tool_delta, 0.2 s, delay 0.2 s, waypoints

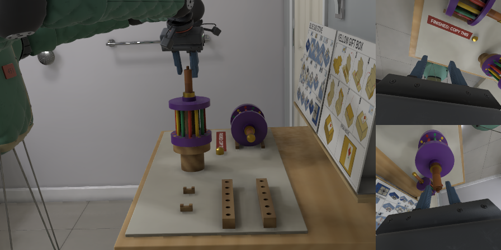R -11 211 1407, 9 91 41, -97 0 23, 35. L 7 269 1703, 0 100 0, 4 0 -100, 53. Camera 509, -1 26 97, 100 5 0

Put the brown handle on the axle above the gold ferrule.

R511500521500499500500 L500500500500500500500
